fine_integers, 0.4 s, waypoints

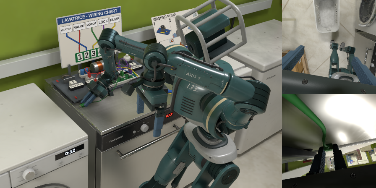R 397 -473 16, 77 25 -59, -31 95 0, 19. L 418 295 447, 0 0 -100, 0 -100 0, 110. Base. Camera 825 1074 1081, -37 -77 -53, -92 39 8
39723,-47285,1645,-3509,21767,1771,1880,41767,29456,44658,31416,22,11,11000,0,0,0

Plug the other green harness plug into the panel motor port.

39216,-48668,17504,-4028,26179,1101,0,41765,29457,44657,31416,24,13,11000,-5,4,0
